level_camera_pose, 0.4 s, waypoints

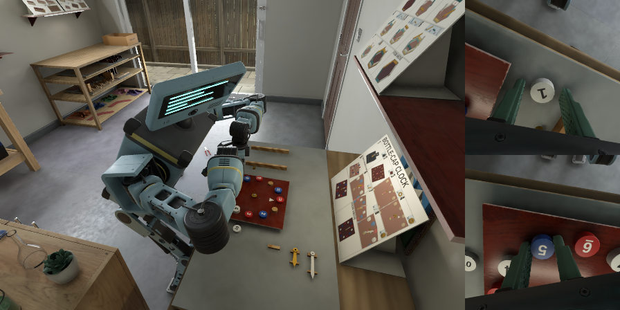R -31 704 677, 0 100 -1, -13 1 99, 29. L 15 725 902, -1 100 1, 5 -1 100, 46. Base. Camera 1606, -1 59 81, 100 3 0
R492676419500600499487501599029 L504681475499600501505499600046 B500500500

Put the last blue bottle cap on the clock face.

R492676419500600499487501599044 L504681475499600501505499600025
